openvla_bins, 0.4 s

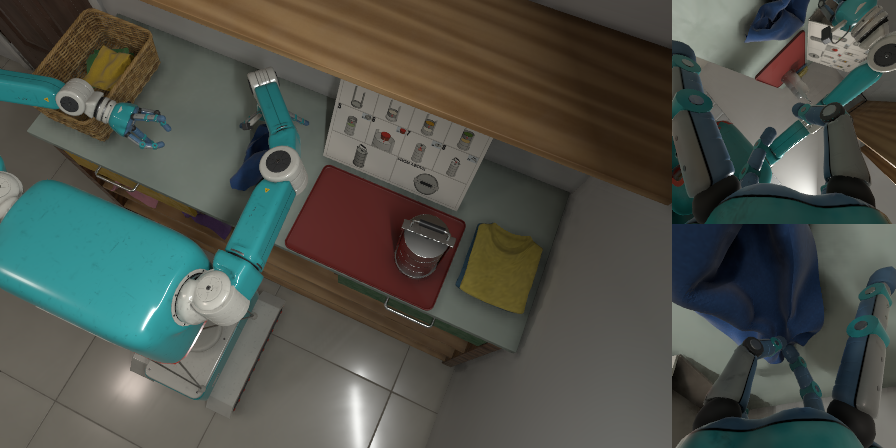R -181 -289 1484, 2 34 94, -4 -94 34, 0, tips 0 -6 123, 95 0 110, 0 7 122, -95 0 110. L -436 -222 1267, 87 38 31, 27 -90 33, 30, tips 0 21 123, 96 0 108, 0 -22 123, -96 0 109. Base. Camera 1330, 0 -34 -94

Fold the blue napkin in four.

128 129 120 128 128 128 0 128 128 128 128 128 128 128 128 128 128 128 128 128 128 128 128 128 128 60 128 128 128 128 128 128 128 128 128 128 128 128 128 128 128
